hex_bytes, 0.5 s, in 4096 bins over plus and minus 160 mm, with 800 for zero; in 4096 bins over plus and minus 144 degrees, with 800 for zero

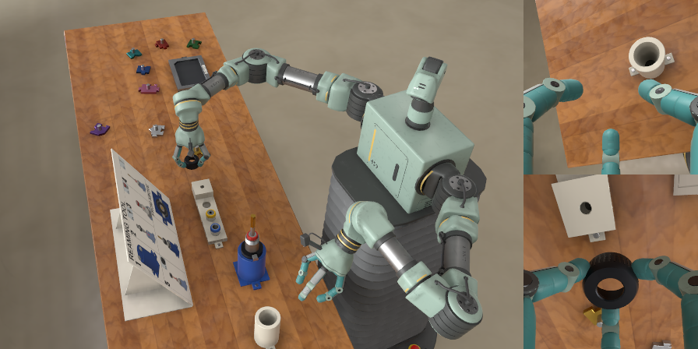R -185 1403 1430, 0 100 0, -92 0 39, 43, tips 0 -30 146, 25 15 146, -25 15 146. L 155 1260 840, -51 80 -31, -45 6 89, 58, tips 0 37 147, 32 -19 147, -32 -18 147. Base. Camera 1510, 2 71 70, 100 -3 0

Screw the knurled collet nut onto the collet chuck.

B1743F4E9801800741CD68008008008077EF80E80080080080080080080080080097B800800800800800800800800800800800800
